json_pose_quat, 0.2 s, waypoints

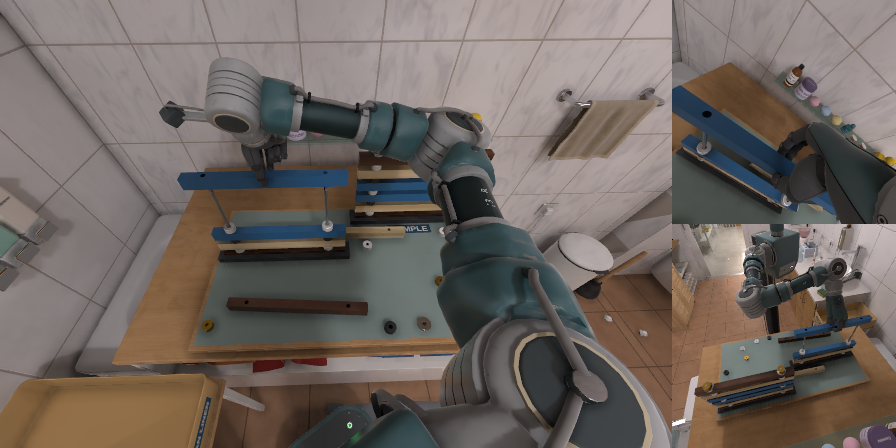R 568 -144 1165, -7 4 -100, 87 -49 -8, 19, tips 15 31 124, 24 65 125, 7 65 124, -10 43 56, -22 42 51. Base. Head -32 50. Camera 120 -45 1518, 55 -34 -76, -53 -85 0
{"arm": {"position": [0.568, -0.144, 1.165], "rotation": [0.035, -0.864, -0.502, 0.019], "gripper": 0.019, "thumb": [0.015, 0.031, 0.124], "index": [0.024, 0.065, 0.125], "middle": [0.007, 0.065, 0.124], "ring": [-0.010, 0.043, 0.056], "little": [-0.022, 0.042, 0.051]}, "base": [0.000, 0.000, 0.000], "head": [-0.559, 0.865]}

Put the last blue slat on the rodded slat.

{"arm": {"position": [0.568, -0.144, 1.140], "rotation": [0.035, -0.863, -0.503, 0.019], "gripper": 0.004, "thumb": [0.016, 0.055, 0.115], "index": [0.022, 0.053, 0.121], "middle": [0.006, 0.053, 0.119], "little": [-0.021, 0.041, 0.052]}, "base": [0.000, -0.001, -0.001], "head": [-0.553, 0.867]}
